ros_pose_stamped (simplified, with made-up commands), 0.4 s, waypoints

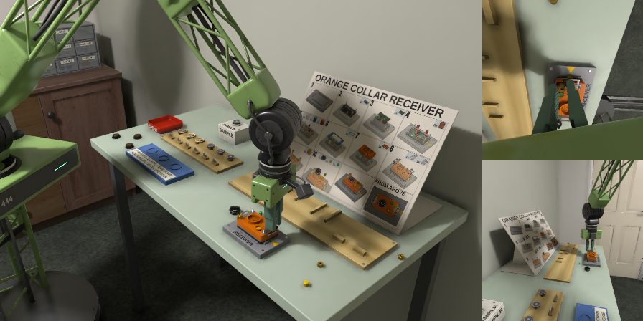R 881 -4 859, 0 0 -100, -23 -97 0, 16. Camera 1069 -729 1410, -30 84 -46, 94 33 -1
pose: {position: {x: 0.8809, y: -0.0035, z: 0.8592}, orientation: {x: -0.993, y: 0.115, z: 0.002, w: 0.000}}
gripper: {position: 0.0159}

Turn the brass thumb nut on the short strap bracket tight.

pose: {position: {x: 0.8809, y: -0.0035, z: 0.8593}, orientation: {x: -0.993, y: 0.115, z: 0.002, w: 0.000}}
gripper: {position: 0.0000}
